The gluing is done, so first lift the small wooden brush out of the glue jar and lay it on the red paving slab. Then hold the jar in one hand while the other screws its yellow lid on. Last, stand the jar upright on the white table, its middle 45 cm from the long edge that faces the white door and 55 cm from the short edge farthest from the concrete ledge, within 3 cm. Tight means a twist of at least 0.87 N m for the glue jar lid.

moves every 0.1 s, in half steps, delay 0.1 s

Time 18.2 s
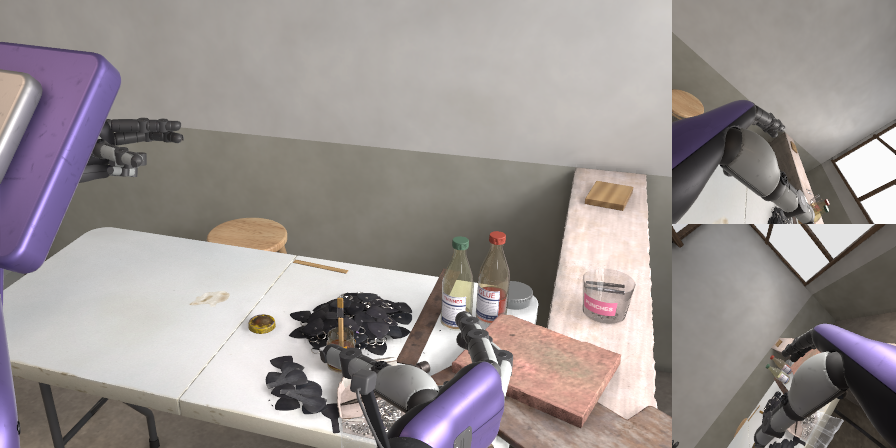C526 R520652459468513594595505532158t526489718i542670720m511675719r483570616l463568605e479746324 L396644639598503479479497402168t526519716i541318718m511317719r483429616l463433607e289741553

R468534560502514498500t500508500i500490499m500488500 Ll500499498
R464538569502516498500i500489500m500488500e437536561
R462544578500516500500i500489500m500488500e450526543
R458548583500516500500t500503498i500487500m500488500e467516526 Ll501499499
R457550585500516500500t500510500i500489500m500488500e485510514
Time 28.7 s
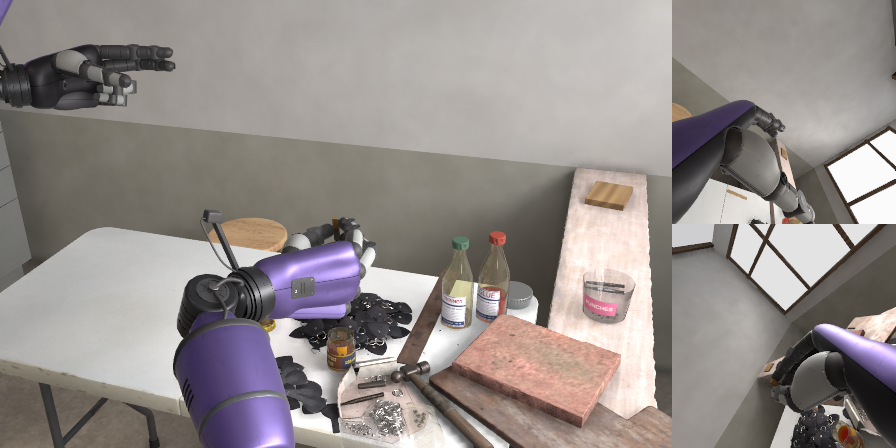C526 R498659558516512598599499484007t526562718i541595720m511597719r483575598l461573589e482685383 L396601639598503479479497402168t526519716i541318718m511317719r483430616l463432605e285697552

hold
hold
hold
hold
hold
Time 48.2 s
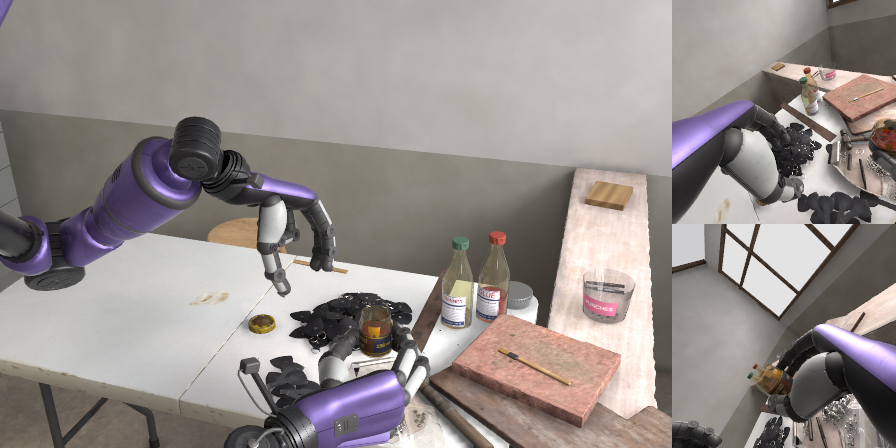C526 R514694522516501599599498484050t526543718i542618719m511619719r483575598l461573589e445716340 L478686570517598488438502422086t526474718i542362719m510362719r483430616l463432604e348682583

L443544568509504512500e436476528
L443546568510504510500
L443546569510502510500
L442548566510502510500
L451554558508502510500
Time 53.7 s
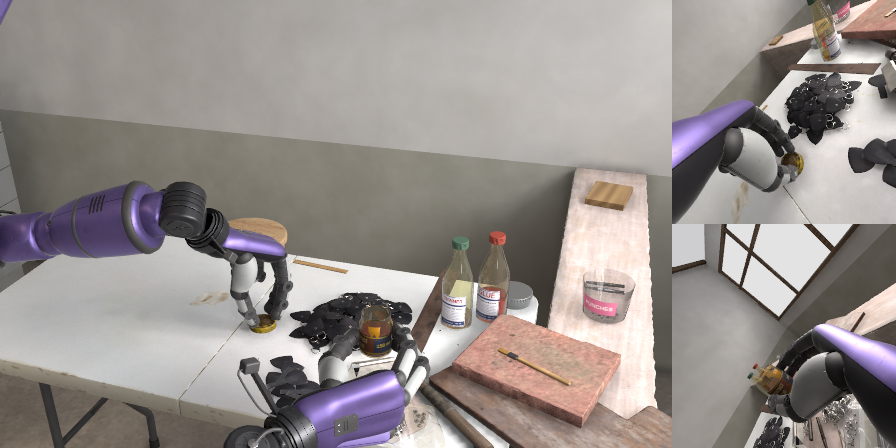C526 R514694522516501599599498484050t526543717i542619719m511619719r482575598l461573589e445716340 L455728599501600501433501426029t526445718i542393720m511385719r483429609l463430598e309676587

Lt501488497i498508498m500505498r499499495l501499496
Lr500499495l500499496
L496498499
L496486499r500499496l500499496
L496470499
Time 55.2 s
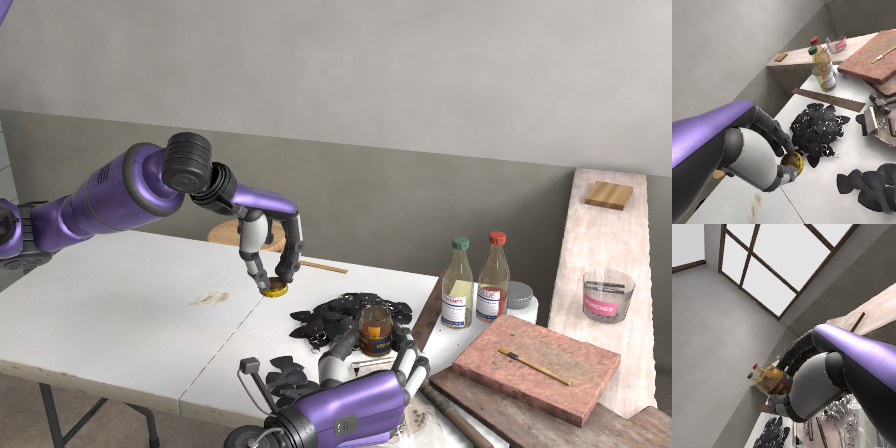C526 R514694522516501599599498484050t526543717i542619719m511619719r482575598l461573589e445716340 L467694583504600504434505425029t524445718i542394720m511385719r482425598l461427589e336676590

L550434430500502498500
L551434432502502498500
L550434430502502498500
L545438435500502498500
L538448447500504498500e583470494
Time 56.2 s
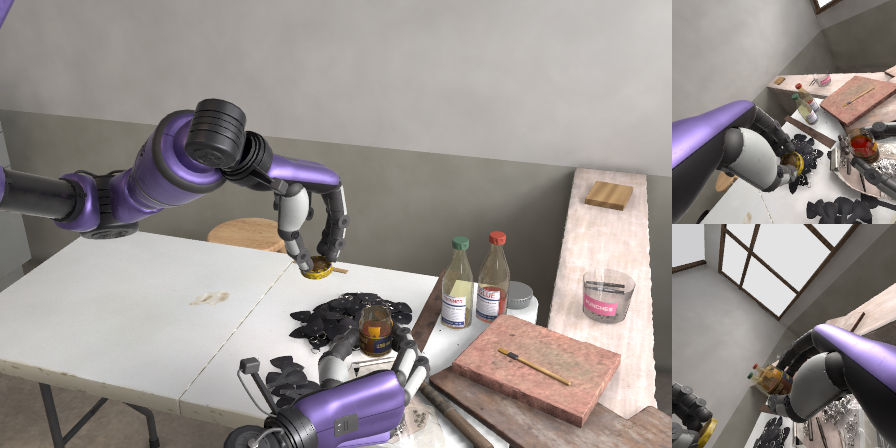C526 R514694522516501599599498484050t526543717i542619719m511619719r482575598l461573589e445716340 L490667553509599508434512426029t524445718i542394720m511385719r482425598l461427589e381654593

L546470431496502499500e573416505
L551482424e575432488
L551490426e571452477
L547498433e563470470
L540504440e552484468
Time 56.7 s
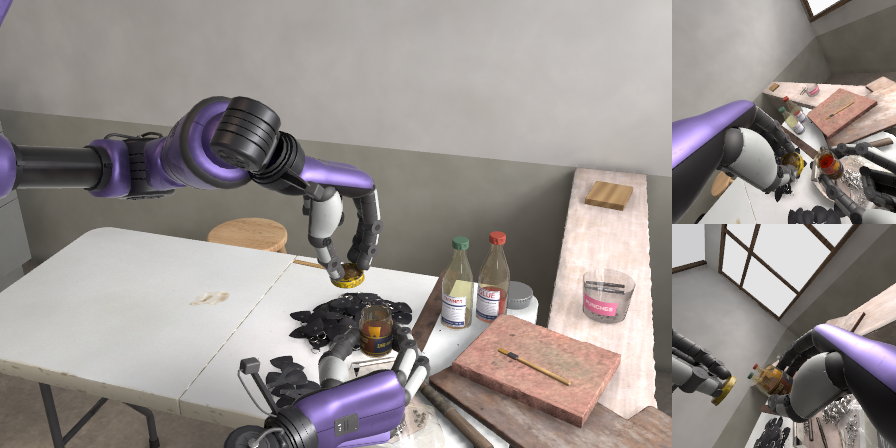C526 R514694522516501599599498484050t526543717i542619719m511619719r482575598l461573589e445716340 L505663533508599508433511426029t524445718i542394720m511385719r482425598l461427589e402636588

L534508448497500497500e540486475
L526512458e527480484
L518520470e514476497
L511526483e498476511
L503522493e491484514
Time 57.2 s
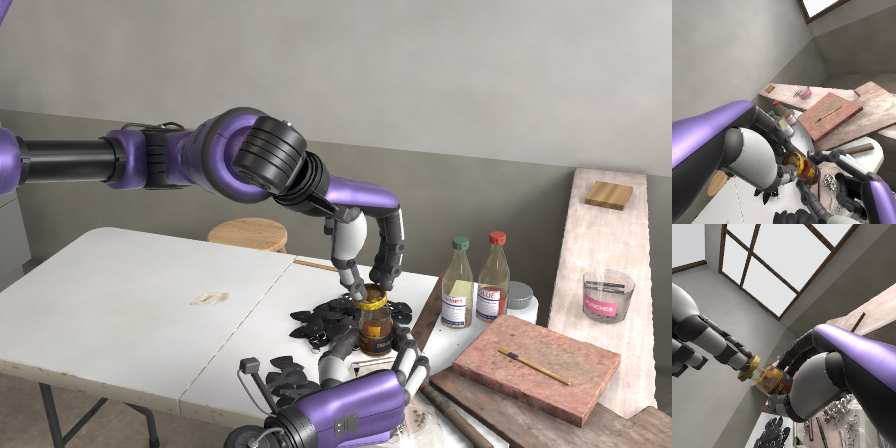C526 R514694522516501599599498484050t526543717i542619719m511619719r482575598l461573589e445716340 L512668523508599508434512426029t524445718i542394720m511385719r482425598l461427589e411629584

L498508498e490494510
L496500499
hold
hold
hold
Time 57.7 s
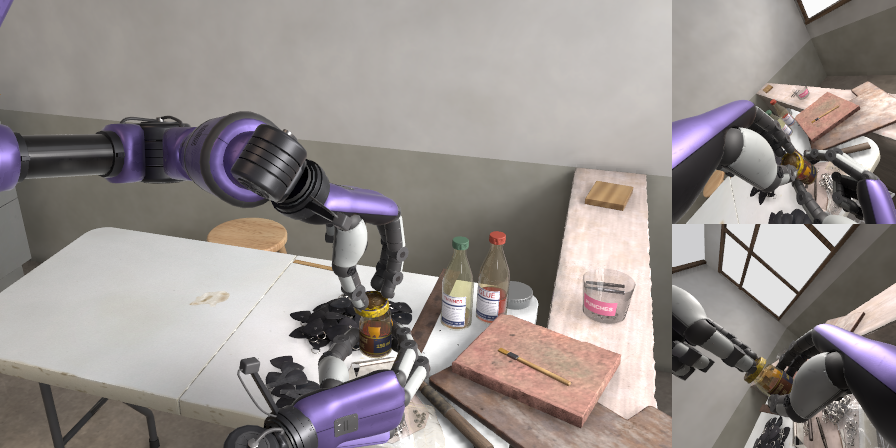C526 R514694522516501599599498484050t526543717i542619719m511619719r482575598l461573589e445716340 L512669523510599507433511426029t524445718i542394720m511385719r482425598l461427589e409627586

L499504496499500496500
L502512498498502492500
L500516500
L500512502
L500506502
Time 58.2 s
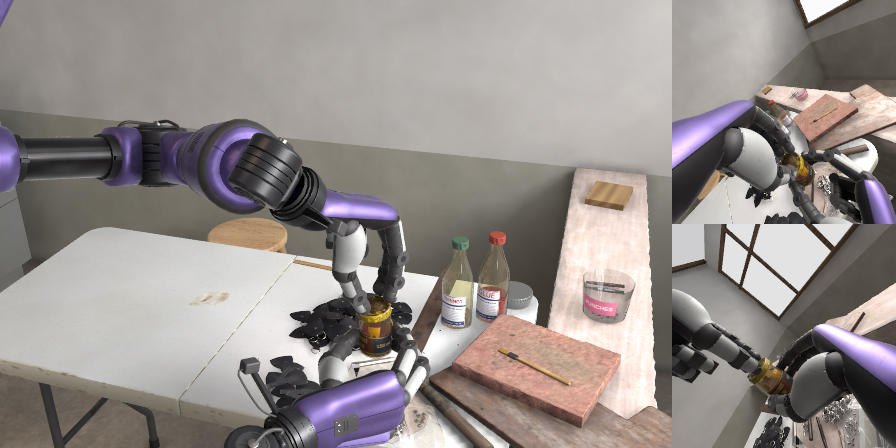C526 R514694522516501599599498484050t526543717i542619719m511619719r482575598l461573589e445716340 L513672523513599506433513427029t524445718i542394720m511385719r482425598l461427589e407630587

L501502504
L503500505
L503502505498500500500
L502502502495500503500
L500502502493500506500
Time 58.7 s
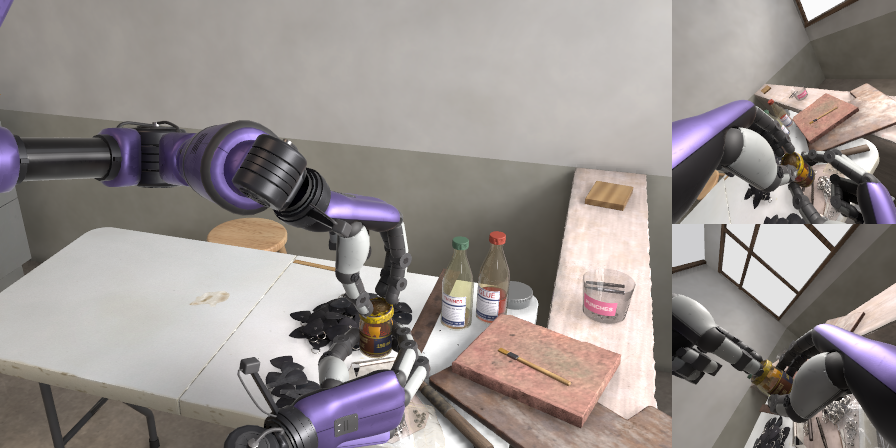C526 R514694522516501599599498484050t527543717i542619719m511619719r482575598l461573589e445716340 L514673525511599504433510427029t524445718i542394720m511385719r482425598l461427589e407630587

L500504502491500506500
L502504502491500508500
L500504502491500508500
L500504500493500506500
L498502500
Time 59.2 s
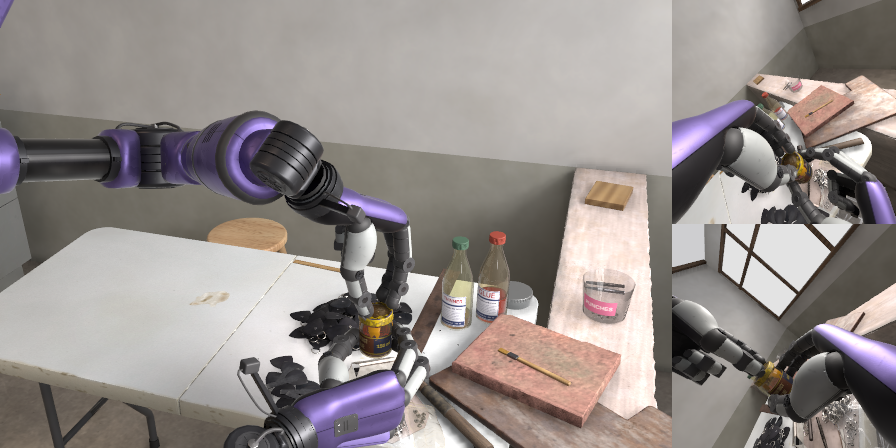C526 R514694522516501599599498484050t526543717i542618719m511619719r482575598l461573589e445716340 L515675525504600496432499426029t524445718i542394720m511385719r482425598l461427589e406631587

L498500498
hold
hold
L498494498t503491497i499505498m500503499r500500501l501501501
L498492498t502503499i500493499m500496500r500503507l501501503
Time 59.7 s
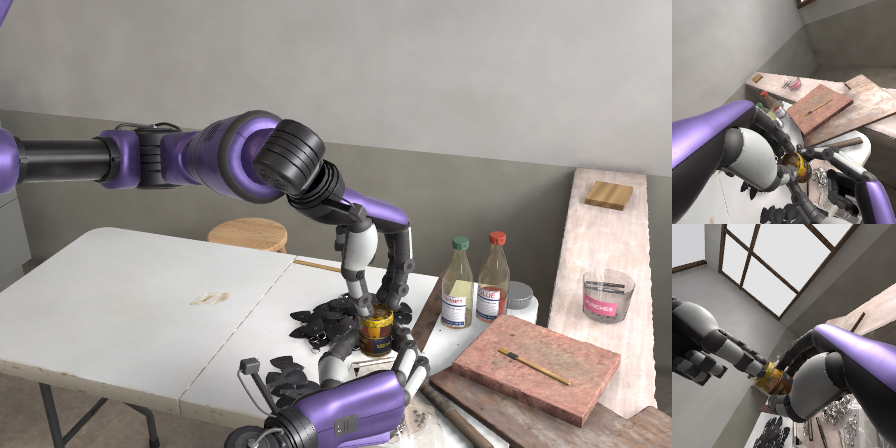C526 R514694522516501599599498484050t526543717i542618719m511619719r482575598l461573589e445716340 L515675525504600496432500426029t524445718i542394720m511385719r482425598l461427589e406631587

Lt502517500i500484500m500488500r501506509l501502508
Lt501522500i501477500m500486500r500502508l501503508
Li500483500r500501504
Lt500508500r500500504l500500503
Lr500500504l501500503
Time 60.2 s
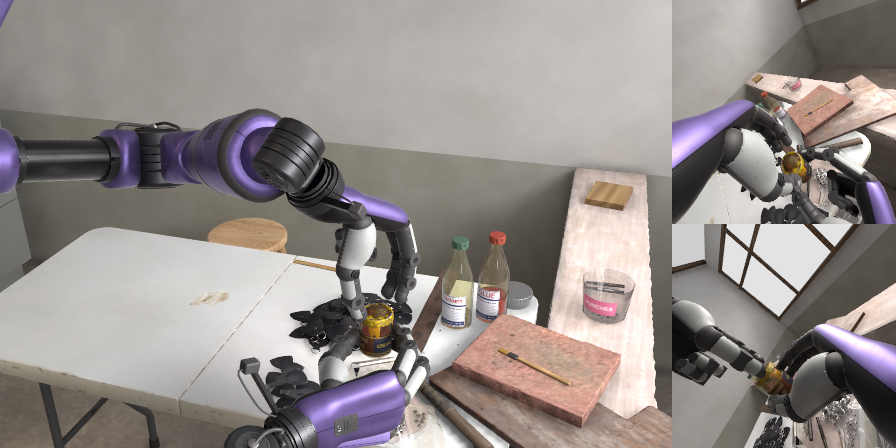C526 R514694522516501599599498484050t527543717i542619719m511619719r482575598l461573589e445716340 L515675525504600496432500426070t526466717i542370719m511370719r483429609l462430599e406631587

L498500498r500500504l501500503
L497510497500500502500r500500504l501500503
L495520495503500503500r500500503l500501502e509504492
L495524495505500503500r500500502l501501502
L495518495505500503500
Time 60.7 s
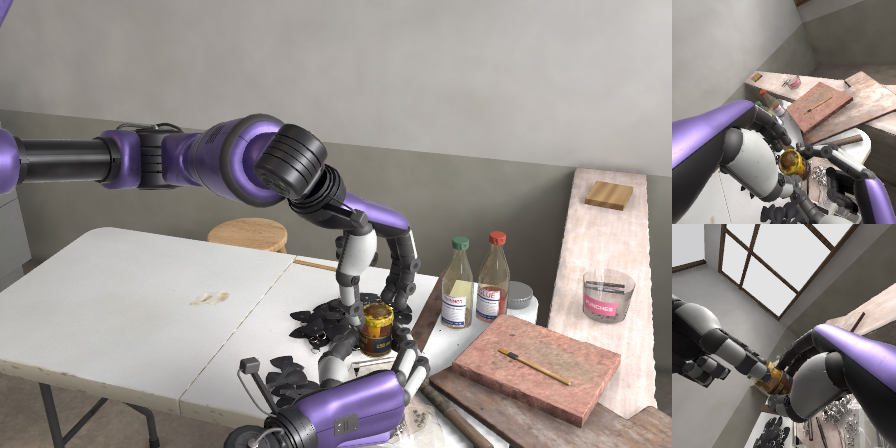C526 R514694522516501599599498484050t527543717i542619719m511619719r482575598l461573589e445716340 L514678525502600497432499426071t526467718i542370719m511370719r483429615l462431603e406631587

L495510497l501501501
hold
hold
hold
Lt500495500i500505500m500505500
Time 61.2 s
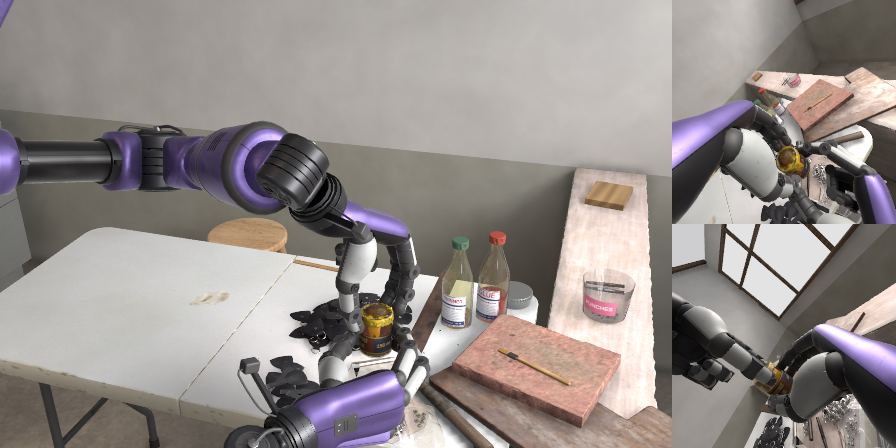C526 R514694522516501599599498484050t527543717i542619719m511619719r482575598l461573589e445716340 L514680525501600499432500426071t526467718i542370719m511370719r483429615l463432604e407632586

hold
Lt500495500i500505500m500505500
Lt500496500i500505500m500505500
Lt500496500i500505500m500505500
Lt500496500i500505500m500499500
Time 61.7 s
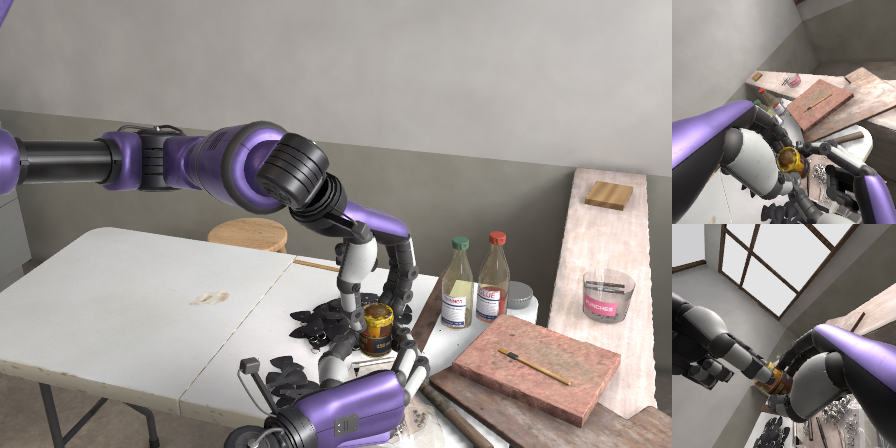C526 R514694522516501599599498484050t526543717i542618719m511619719r482575598l461573589e445716340 L514680525501600499432500426056t527460718i542377720m511378719r483429615l463432604e407632586

Lt500496500i500499500m500498500
Lt500496499i499503499m500503499
Lt501486497i499509498m499510498r500500496l500499497
Lt502476494i498516497m499515496r500500495l501499495
Lt502472493i498516496m499514496r500500495
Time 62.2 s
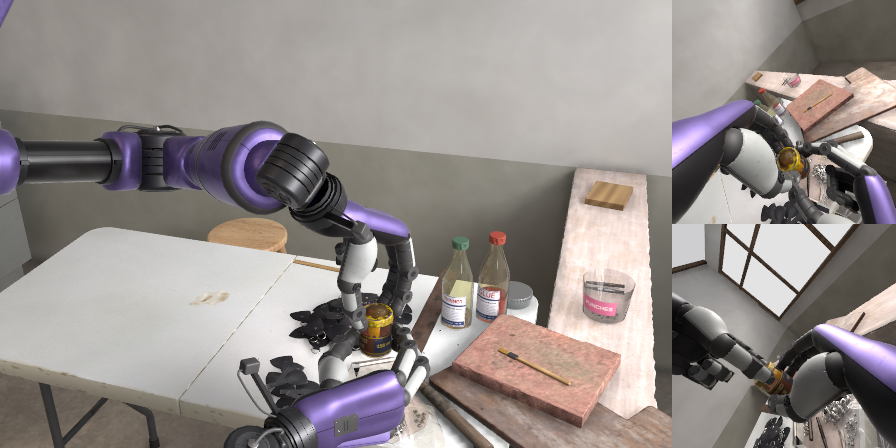C526 R514694522516501599599498484050t526543717i542618719m511619719r482575598l461573589e445716340 L514680525501600499432500426051t527457717i542379719m511379719r483429612l463431601e407632586

Lt502471493i498516497m500514496r500500495l501499496
Li498516496m500514496r500499495l501499496
Lr500499495l501499496
Lr500499495l500499496
L497498497500508500500r499499495l500499496
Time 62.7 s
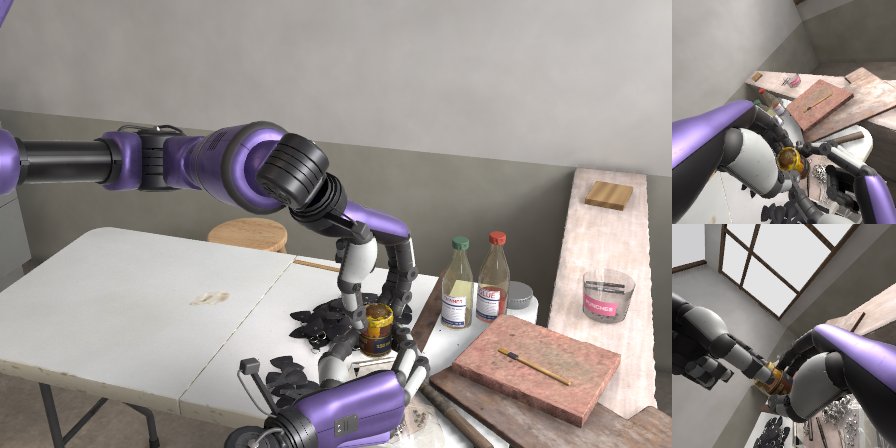C526 R514694522516501599599498484050t526543717i542618719m511619719r482575598l461573589e445716340 L514680525501600499432500426051t526456717i542380719m511379719r483429605l463429594e407632586

L495502497502522500500
L496502499500534500500r499499496l500499497
L496500499500538498500
L496498499498538498500r500498497l500498498
L496498499497538497500e454496532
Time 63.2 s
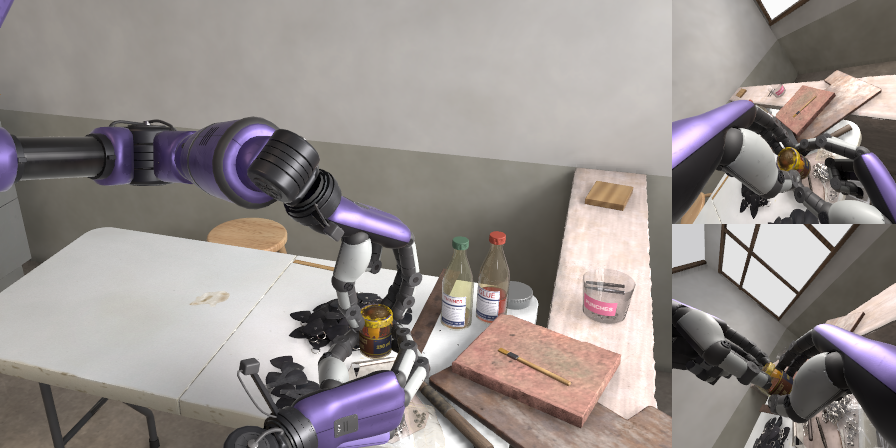C526 R514694522516501599599498484050t526542717i542618719m511619719r482575598l461573589e445716340 L514680525500600500414500449051t527456717i542380719m511380719r483428599l462427590e399630593

L498500498497538497500r500497499
L496500499497538497500
L496500499497538497500
L496498499497538497500
L496498501497536497500
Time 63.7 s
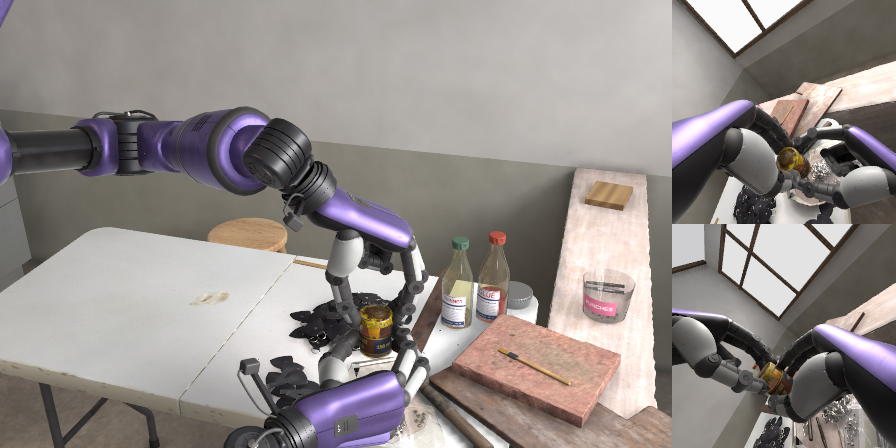C526 R514694522516501599599498484050t526542717i542618719m511619719r482575598l461573589e445716340 L514680525500600501401500483051t527457717i542380719m511380719r483425598l462426589e389628600

L498500498495536497500
L498500498495538497500
L498498500497538497500
L496498501497536497500
L498498498497536497500e493498504
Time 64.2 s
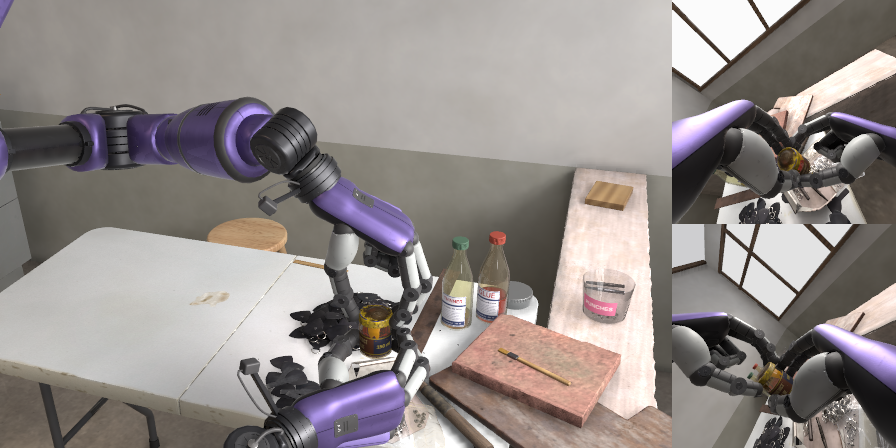C526 R514694522516501599599498484050t526542717i542618719m511619719r482575598l461573589e445716340 L514680525500600500402500519050t527457717i542380719m511380719r483425598l462426589e383626603

L498498498498536498500
L498498500498536498500
L498498498497536497500
L498498498497536497500
L498498500498536498500
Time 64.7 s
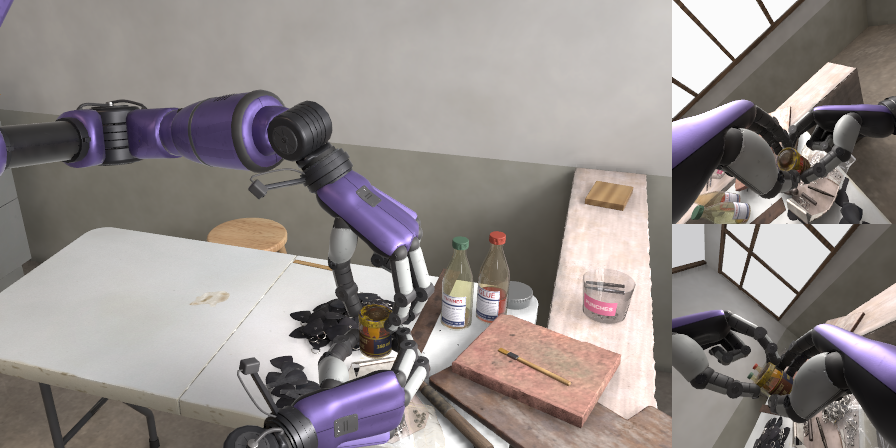C526 R514694522517501599599498484050t526542717i542618719m511619719r482575598l461573589e445716340 L514680525501600500413501550050t526457717i542380719m511380719r483425598l462426589e382625604

L500498498498536498500
L500498498498536498500
L497498497500536500500
L497496497500528500500
Lt497471492r499499499
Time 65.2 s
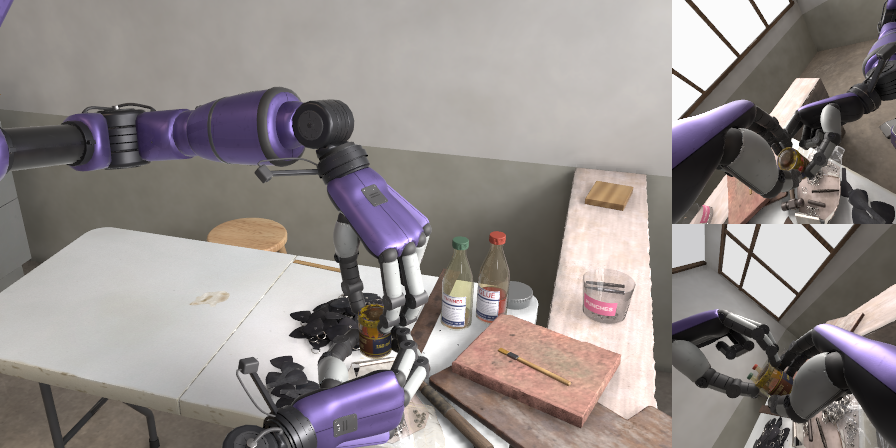C526 R514694522517501599598497483050t525542717i542617719m511618718r482575598l461573589e445716340 L514680525501600499435501576050t530457718i541380719m511381719r483425598l462426589e385626602

hold
hold
hold
Lt497485497i499508498m500506498
Lt501500500i500501500m500501500l500500501
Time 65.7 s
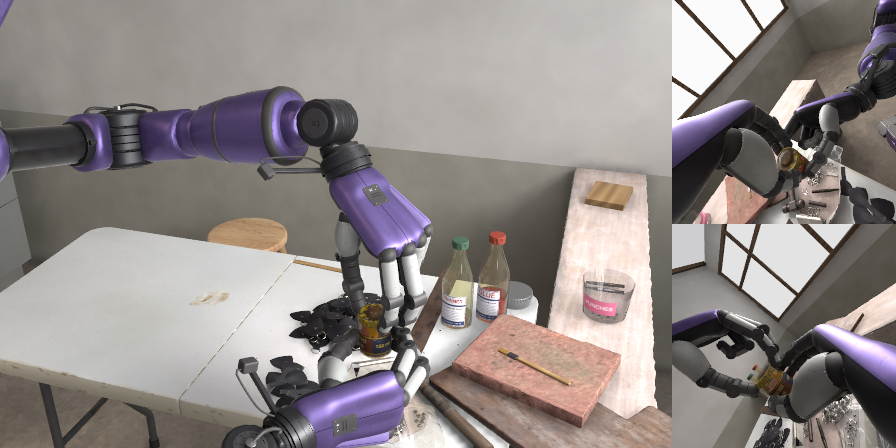C526 R514694522517501598598498483050t525542717i542617719m511618718r482575598l461573589e444716341 L514680525501600499437501577050t530457717i541380719m510381719r482425598l461426589e386626602

Lt500501500i500499500m500499500l500500501
Lt500502500i500497500m500497500l501500500
Lt499503500i500496500m500496500l501500500
Lt498507500i500492500m500491500r500501503l501501502
Lt496509500i500492500m501490500r500500506l502505505
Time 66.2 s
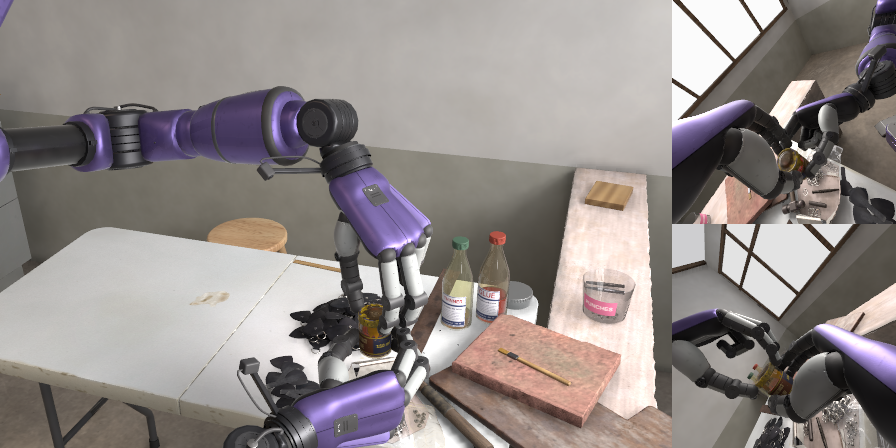C526 R514694522516501599599498484050t526542717i542618719m511618719r482575598l461573589e445716340 L514680525501600499437502578061t530463718i541375719m510375719r482425599l461427590e386626601

Lt497505500m501493500r500502508l501503506
Lt498502500r501506508l501503509
Lt499499500r500505507l501501507
Lr500502508l501501507
Lr500499506l501500503
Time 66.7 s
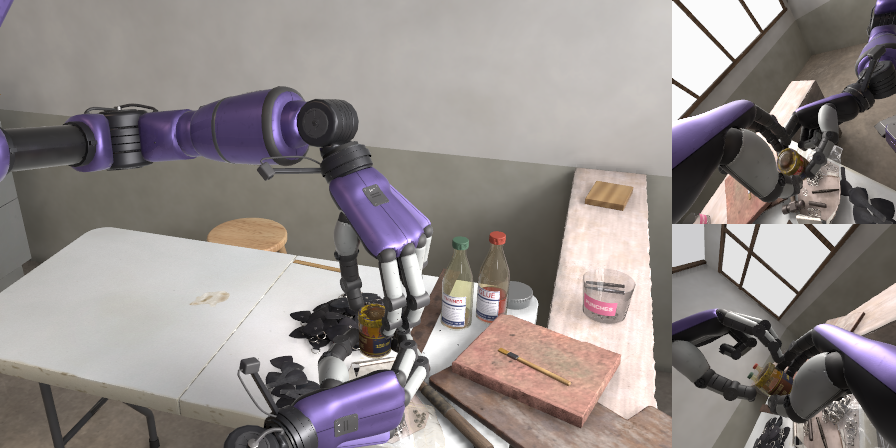C526 R514694522516501599599498484050t526542717i542618719m511618719r482575598l461573589e445716340 L514680525501600499437502578073t527467718i542369719m511369719r483431611l462432602e387626601

Lt499500500r500499503l501500502
Lr500499502l501500501
hold
L495498495
L495498495500492500500
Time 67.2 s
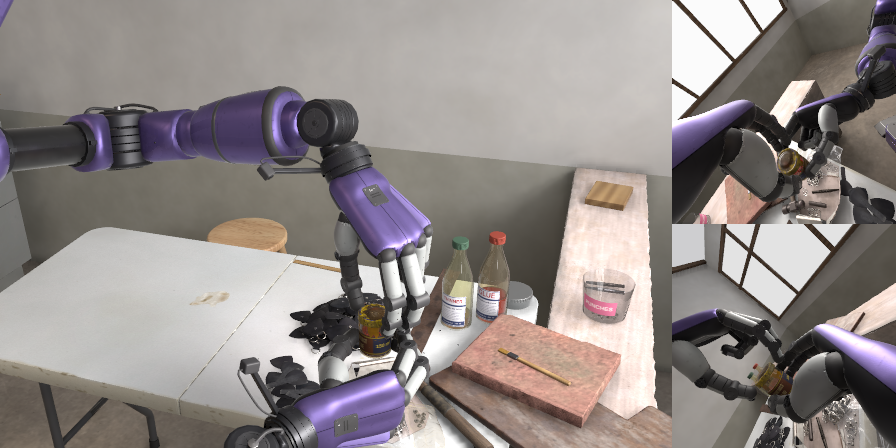C526 R514694522516501599599498484050t526542717i542618719m511618719r482575598l461573589e445716340 L514680525501600499437502578072t526467718i542369719m511369719r483429616l463431604e387626601

L497498495500478500500e500498500
L498496498500476500500
L498496498500486498500
hold
hold
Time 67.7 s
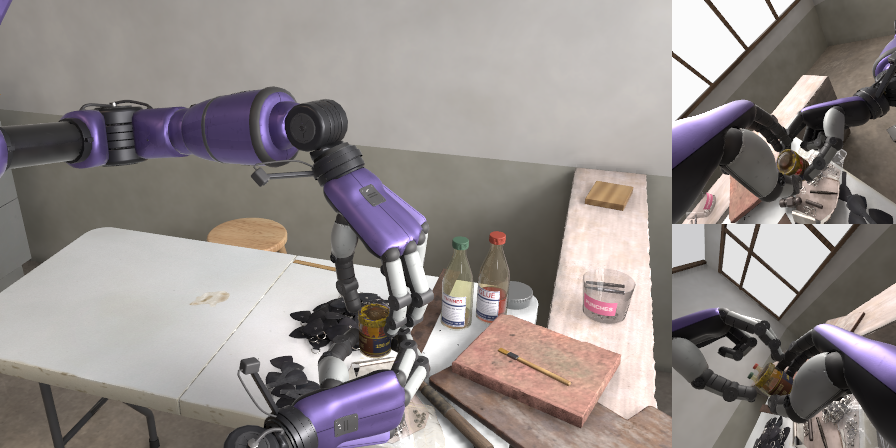C526 R514694522516501599599498484050t526542717i542618719m511618719r482575598l461573589e445716340 L514680524501600499427502568072t526467718i542369719m511369719r483429616l463431604e384625603

hold
L498496498t500495500i500505500m500505500
hold
Lt500495500i500505500m500505500
Lt500496500i500505500m500505500
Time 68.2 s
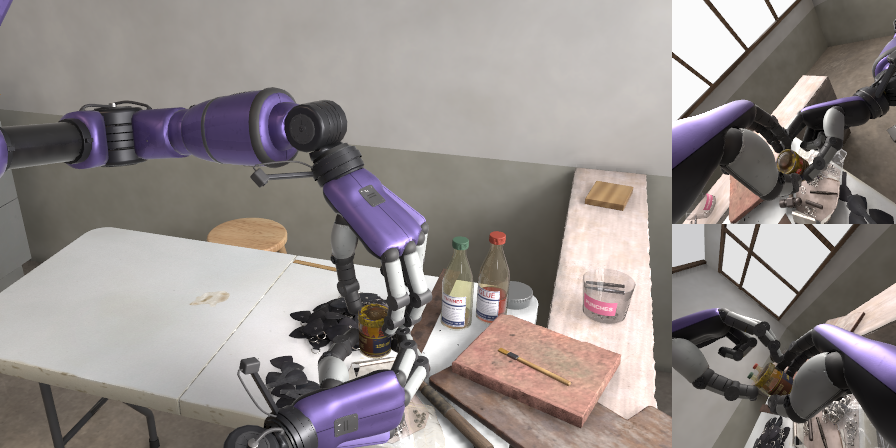C526 R514694522516501599599498484050t526542717i542618719m511618719r482575598l461573589e445716340 L514680524501600499427502569064t526463718i541373719m511373719r483429616l463431604e384625603

Lt500496500i500505500m500505500
Lt500501500i500505500m500505500
Li500505500m500505500
Li500505500m499500500
Li500505500m500499500
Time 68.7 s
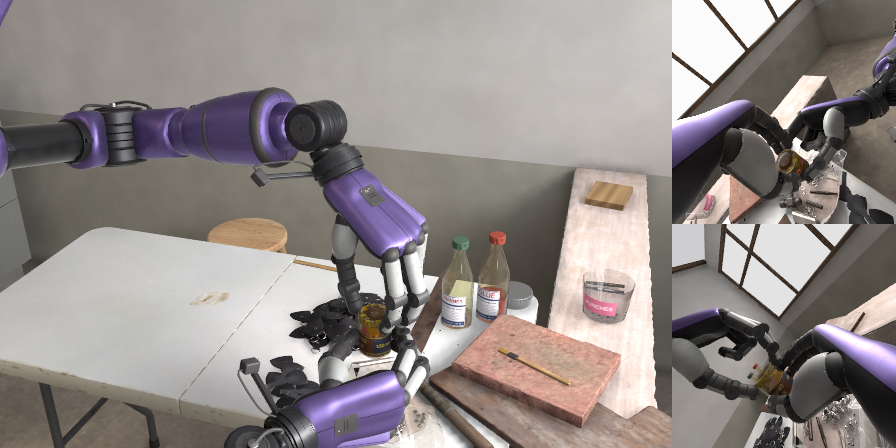C526 R514694522516501599599498484050t526542717i542618719m511618719r482575598l461573589e445716340 L514680524501600499427502569056t526463718i541381719m511380719r483429616l463431604e384625603

Li500505500
Lt500497500i500501500m500501500
Lt501486498i499505499m500506499r500500497l500500498
Lt502475495i498510497m499511496r500500495l501500495
Lt502469493i498515496m499514495r500500495l501499495
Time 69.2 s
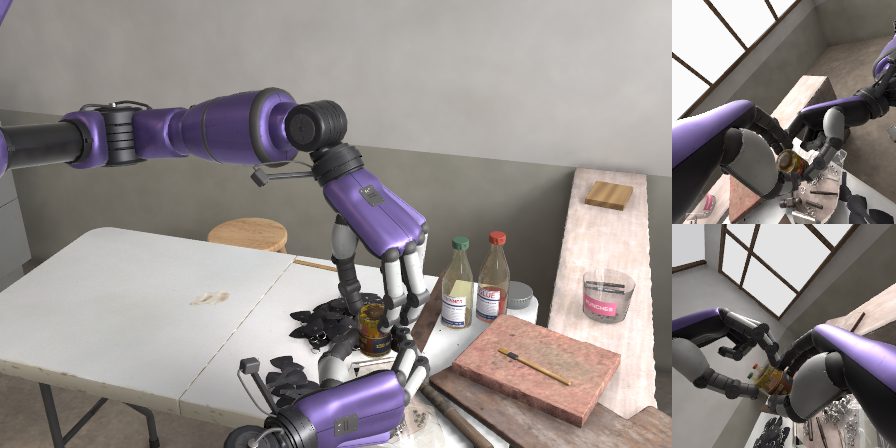C526 R514694522516501599599498484050t526542717i542618719m511618719r482575598l461573589e445716340 L514680524501600499427502569052t526460718i541384720m511380719r483430613l463431602e384625603

Lr500500495l501499496
Lt502470493i498516496m500515496r500499495l501499496
Lr500499495l501499496
Lr499499495l501499496
Lr499499495l500499496
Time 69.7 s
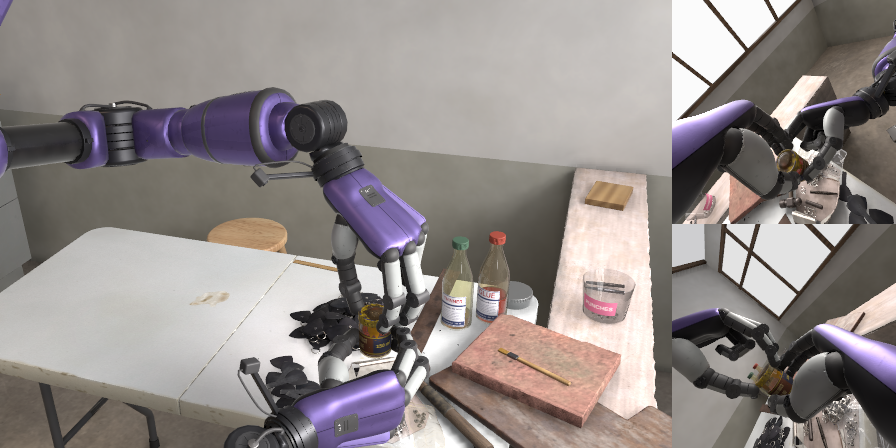C526 R514694522516501599599498484050t526542717i542618719m511618719r482575598l461573589e445716340 L514680524501600499427502569050t526460718i542385719m511381719r483429605l463429595e384625603

L498498498500508500500
L496498499500524500500t503469493m500514495r500499496l500499496
L498498500500536500500
Rt505531492m499487496 L498498500500538500500t500469492r500498497l500499497
L498498498502538502500
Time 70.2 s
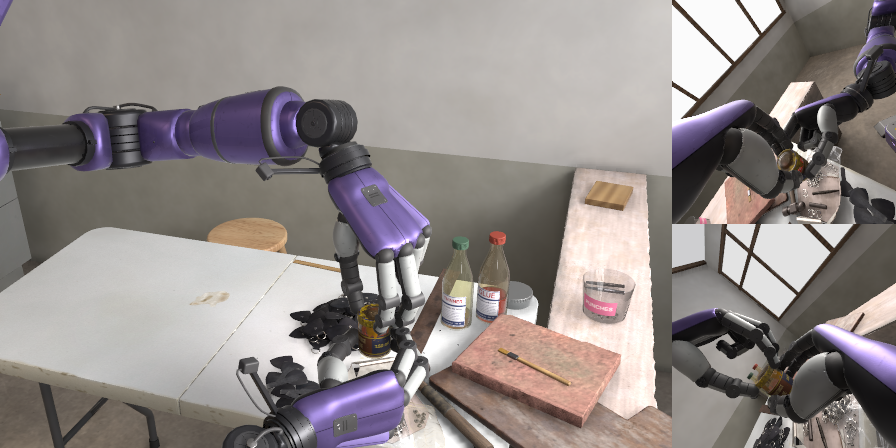C526 R514694522517501599599498483050t526541718i542617719m511618718r482575598l461573589e445716340 L514680524502600498441503581050t531459718i541384720m511382719r483428600l462428590e386626602

L496498499502538502500t495470492i498517495r499497498l500499499
Ri499487497 L498498498502538502500
L498500500502540502500t493470492r499498499
Rt505534491m500490497 L498498500502532502500
L498498500502516502500t491471492
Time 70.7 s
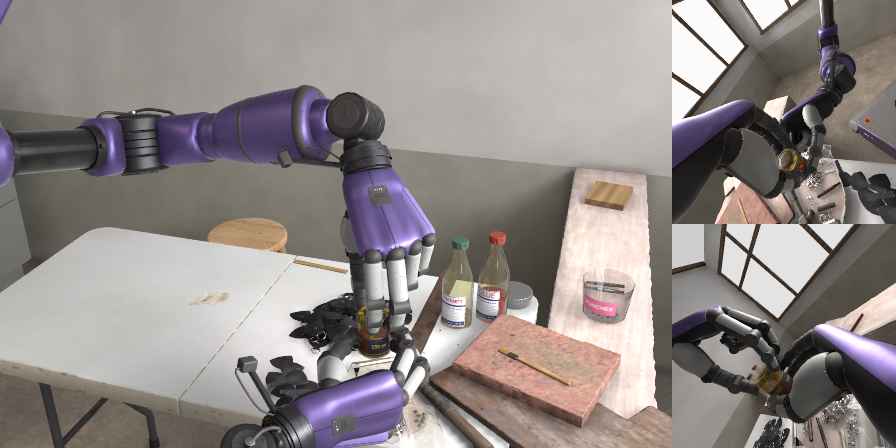C526 R515694522518501598598498482049t527540718i542615719m511616717r482575598l461573589e444716341 L514680524502600497474503597050t533459718i541384720m510382719r482425598l461427589e397627595

hold
hold
Lt490470492
L496500501502512500500e533496481
L496500501502528500500
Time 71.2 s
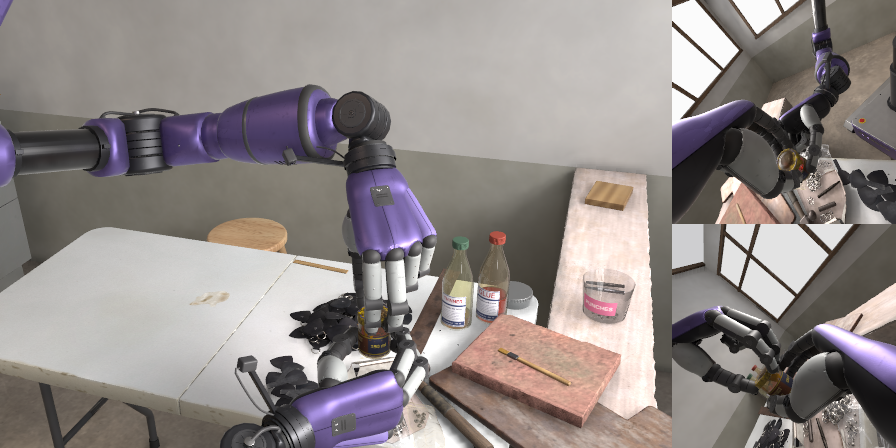C526 R514694522519501598598498481049t527540718i542615719m511615717r482575598l461573589e444717342 L513680524501600498477502597050t532459718i541384720m510382719r482425598l461427589e398626595

L498498500502530500500t489471492
hold
hold
L496498501
Rt503534491i498489497m499491498
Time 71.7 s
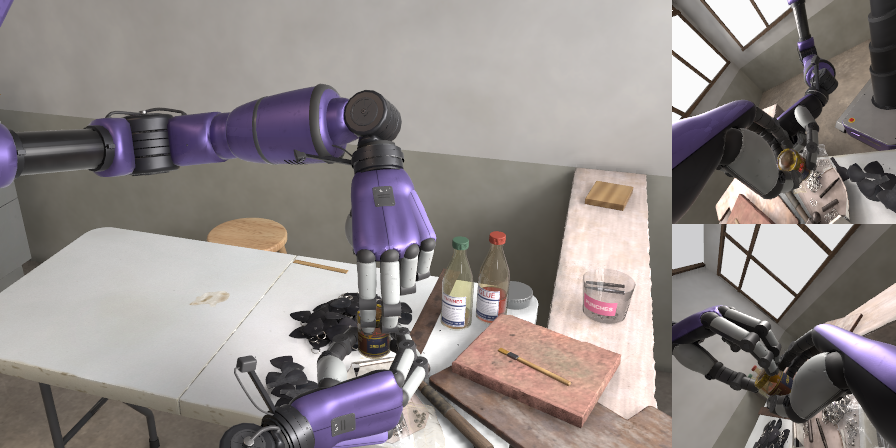C526 R514694522519501598598498481049t527540718i542615719m511615717r482575598l461573589e444717342 L513680524501600498488502599050t530459718i541383720m510382719r482425598l461427589e401626593

L498500500502514500500t489471492m501512496
L496498501502530500500
L496498501502532500500
L498498498
hold
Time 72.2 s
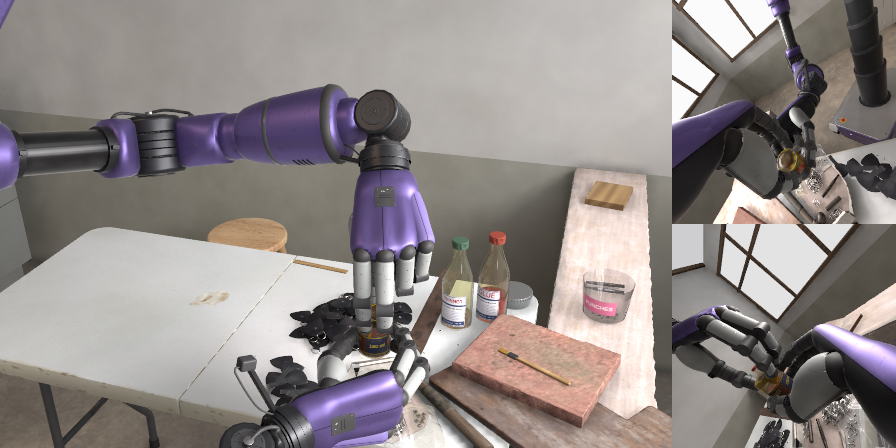C526 R515694522519501598598498481049t527540718i542614718m510615717r482575598l461573589e443717342 L513680525502600498501502600050t529459718i541383720m511382719r482425598l461427589e405626590

Rt503534491i499490498m500492499 Lt489471492
hold
L498498498502514500500
L498498500502526500500
L498498500502528500500
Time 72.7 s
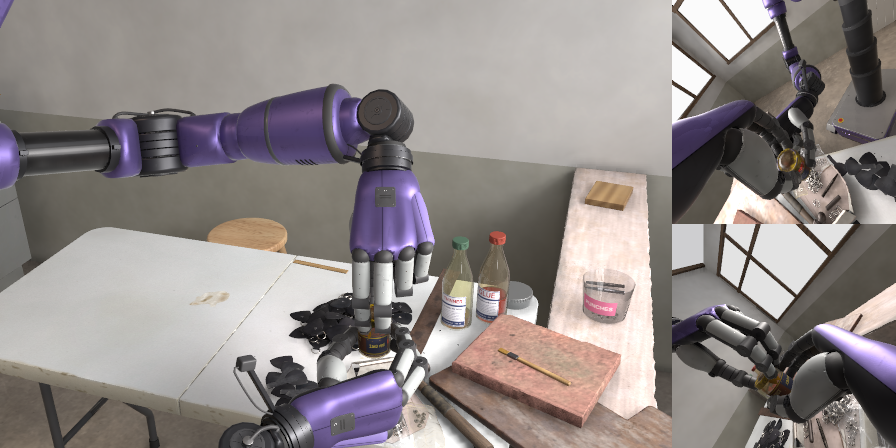C526 R514694522519501598598498481049t527540718i542615718m510616718r482575598l461573589e443717342 L513680525502600498508502600050t528459718i541383720m511382719r482425598l461427589e408625588

L498498498502518502500
L498498498502510502500
Lt488470492
L498498498
Rt501517496i499495499m500495499
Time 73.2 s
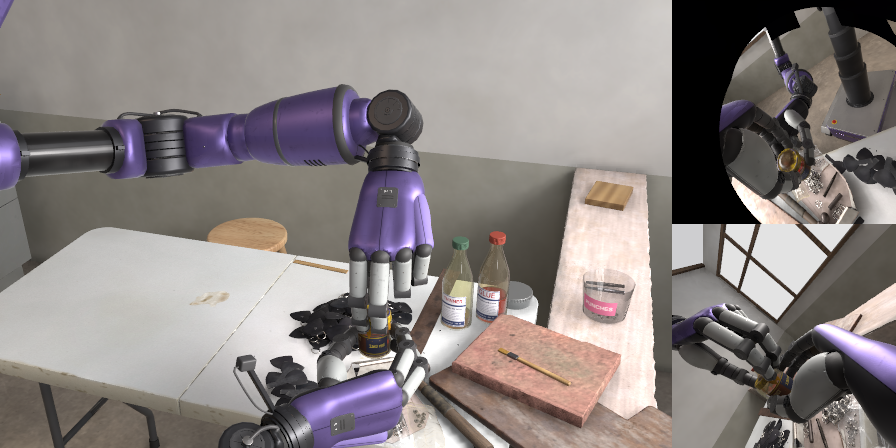C526 R515694522520501598598498480049t527540718i542614718m511616718r482575598l461573589e443717342 L513680525501600498513502599050t528459718i541383720m511382719r482425598l461427589e410625587

Rt500501500i500499500m500499500l500500501
Rt500499500i500501500m500501500l500500501
Rt500498500i500503500m500503500l501500500 Lt495471493i498516496
Rt500497500i500503500m500504500l501500499 Lt505472494m499515495
Rt500494499i500508500m500509500r500499503l501499502 Lt509472494
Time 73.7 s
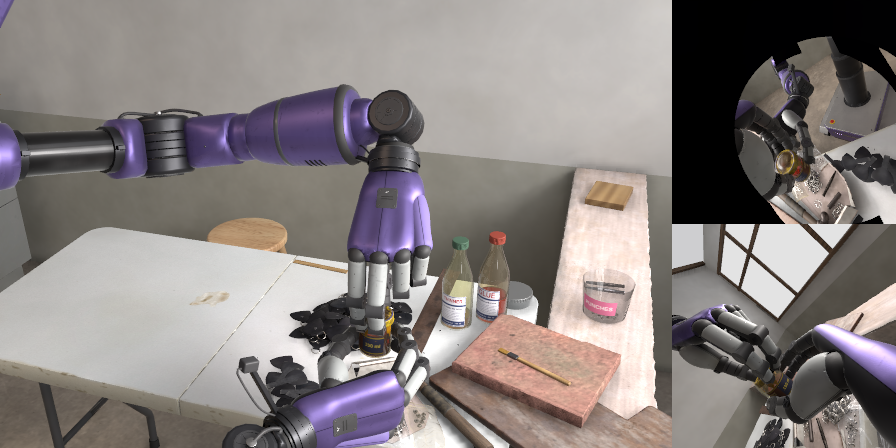C526 R514694522517501599599498483056t527537718i542619719m511619718r482575598l461573589e445716341 L513680525501600499516501599049t513458716i542387719m512380720r482425598l461427589e410624586

Rt500488499i500519500m500517501r500500506l502495505
Rt500482500i499528500m500523501r500497510l502497509 Lt509471494
Rt500487500i499519500r501498505l500499505
Ri500507500m500509500r501495507l500500503 Lt509471494
Rr501497506l500500503
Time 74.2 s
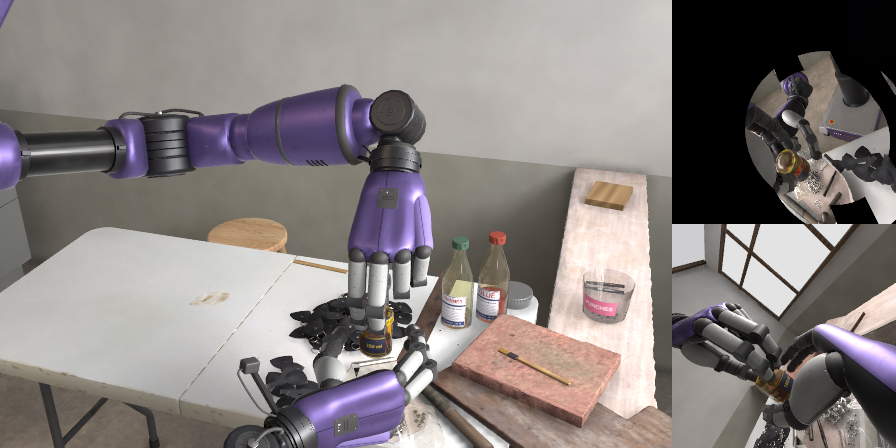C526 R514694522516501599599498484100t526519717i541646719m511644719r483571608l461570597e445716340 L513680525501600498516501599050t518459717i542386719m511381719r482425598l461427589e411624586

Rr500499507l501500503
Rr499500503l501500503 Lt507470493
Rr499501502l501500503
R495498487l501500503
R493500467 Lt507469493i497516495
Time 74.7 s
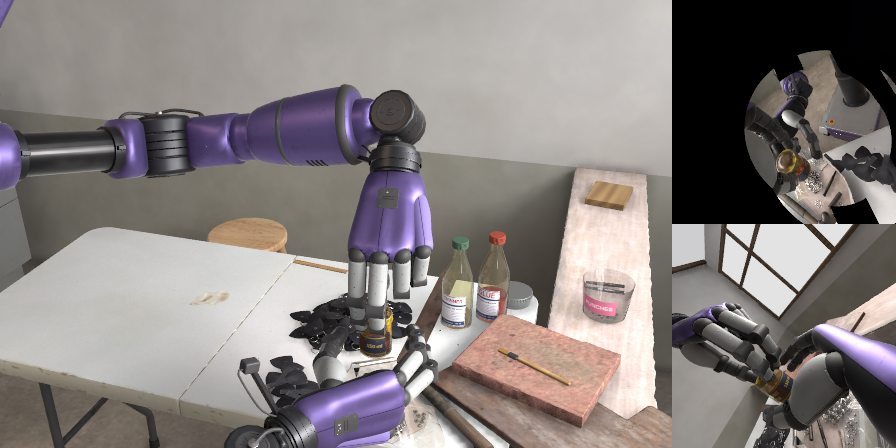C526 R514694522516501599599498484101t527518717i542645719m511645719r482570615l462569602e445716340 L513680525501600498516501599050t521460717i542385720m511382719r482425598l461427589e411624586

R490502445l501499502e505500456
R487502431e504498442
R486502423e476504438 L491498508500498500500e509496494
R485502419e429516444 L479500527500494500500
R485502421e400520454 L467500548500488500500t507469493
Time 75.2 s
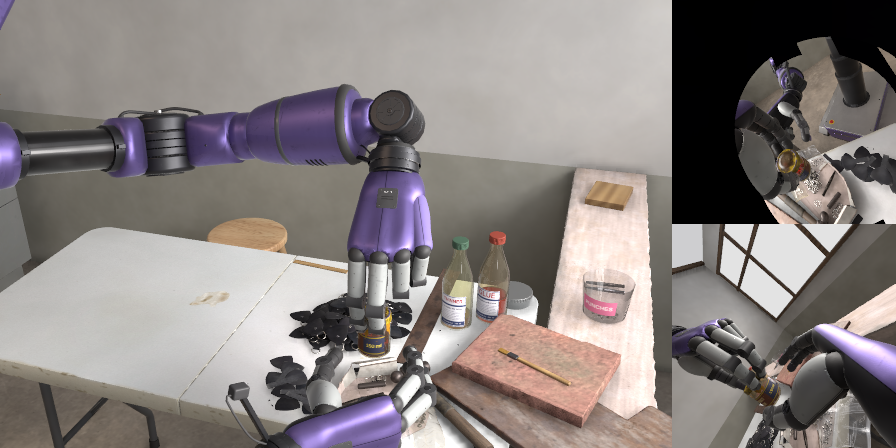C526 R511695503516503599599498484101t527518717i542645719m511645719r482570615l463568604e437718322 L512681527500600499514501599050t523460717i542385719m511382719r482425598l461427589e408624588

R486502425e404514463 L462500559500486500500
R488502437e425508473 L457500568498484500500
R491502449e433506486 L452502574498484500500
R493500467e447506501 L448504581498482502500
R495498485e472504512 L445504587498480502500
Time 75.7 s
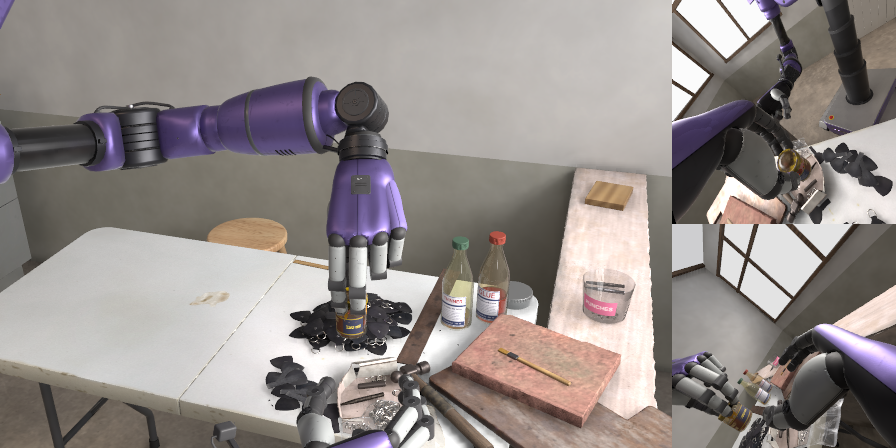C526 R508696488515502599599498485101t527518717i542645719m511645719r482570615l463568604e419720311 L501682546501600499499501600050t525460718i542385719m511383719r482425598l461427589e390625600

Re492504520 L446504589498480502500
L443504588498480502500
L443504588498480502500
L443502588498482502500
R498498498 L445504587501482504500e456492516
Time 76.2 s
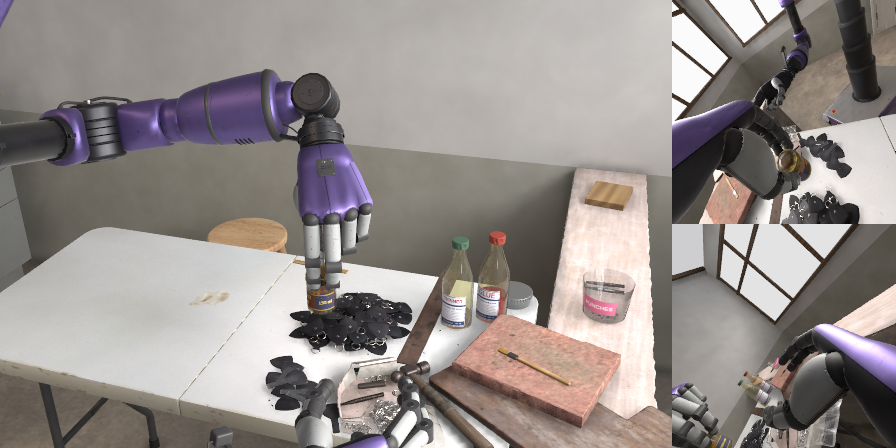C526 R509696488516501599599498484101t527518717i542645719m511645719r482570615l463568604e416720312 L486683570501600498480502598050t525460718i542385719m511383719r482425598l461427589e366625610

L446504589501480504500
L446504589501480504500
L443504588500480502500
L443504588500480502500
L443502588501480504500t506468492e469488507
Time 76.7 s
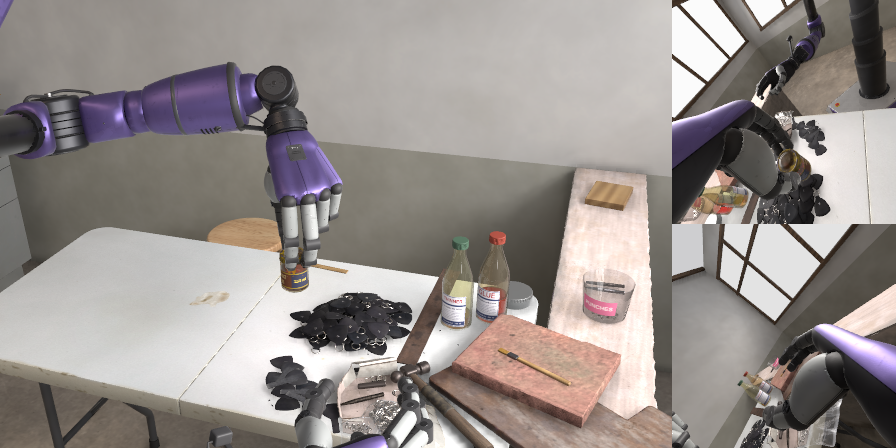C526 R509696488516501599599498484101t527518717i542645719m511645719r482570615l463568604e416720312 L472685594500600497461502592050t525460718i542385719m511383719r482425598l461427589e345622615

L445502587501480504500
L445502587502482502500
L443506588502482502500
L443512588502480502500
L447518585500482502500e488498501
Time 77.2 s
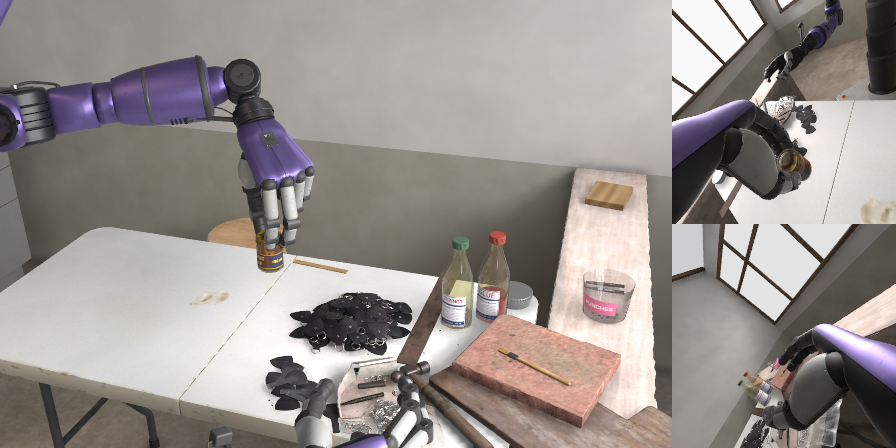C526 R509696488516501599599498484101t527518717i542645719m511645719r482570615l463568604e416720312 L457687618500600497445502583050t527460718i542384720m511383719r482425598l461427589e329619616

L446528583500484502500
L451538578502488502500
L455548569503490503500
L461552557505492503500
L467552548
